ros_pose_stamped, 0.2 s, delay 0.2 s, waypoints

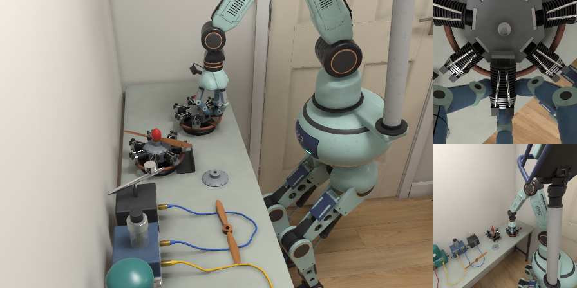R 341 -95 893, 0 0 -100, -100 6 0, 20, tips 0 -21 145, 17 10 145, -13 7 144. Base. Camera 762 1075 1618, -28 -77 -57, -94 35 0
pose: {position: {x: 0.3412, y: -0.0952, z: 0.8932}, orientation: {x: -0.687, y: 0.727, z: 0.001, w: 0.000}}
gripper: {position: 0.0204}
thumb: {thumb_x: 0.0000, thumb_y: -0.0206, thumb_z: 0.1452}
index: {index_x: 0.0170, index_y: 0.0097, index_z: 0.1455}
middle: {middle_x: -0.0126, middle_y: 0.0068, middle_z: 0.1438}
base: {forward: 0.0000, left: 0.0000, turn_left: 0.000}

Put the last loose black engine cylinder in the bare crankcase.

pose: {position: {x: 0.3370, y: -0.0893, z: 0.8852}, orientation: {x: -0.690, y: 0.723, z: -0.023, w: -0.008}}
gripper: {position: 0.0054}
thumb: {thumb_x: 0.0000, thumb_y: -0.0157, thumb_z: 0.1436}
index: {index_x: 0.0123, index_y: 0.0042, index_z: 0.1429}
middle: {middle_x: -0.0112, middle_y: 0.0060, middle_z: 0.1439}
base: {forward: 0.0002, left: -0.0005, turn_left: 0.000}
